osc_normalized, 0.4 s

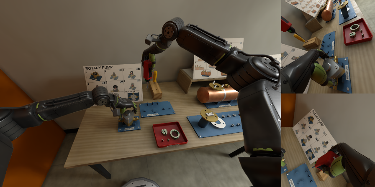R 602 -124 318, 2 2 -100, 87 49 3, 36, tips 15 21 124, 21 72 126, 4 72 125, -13 65 122, -28 86 110. L 460 14 95, -1 -1 -100, -48 88 0, 78, tips 15 0 124, 24 -93 126, 6 -93 125, -10 -41 63, -22 -40 56. Base. Head -8 40. Camera 108 -12 555, 75 -10 -65, -14 -99 0

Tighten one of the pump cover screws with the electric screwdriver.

[0.000, 0.000, 0.000, 0.000, 0.000, 0.000, 0.56, 0.000, 0.000, 0.000, 0.000, 0.000, 0.000, 0.000, 0.000, 0.000, 0.000, 0.000, 0.000, 0.000, 0.000, 0.000, -0.004, 0.000, 0.036, 0.000, 0.000, 0.000, -0.88, 0.000, 0.044, 0.000, -0.003, -0.046, 0.000, 0.000, -0.051, 0.000, 0.000, 0.007, 0.016, -0.003, 0.001, 0.018, 0.000, 0.000, 0.000, 0.000, 0.000]
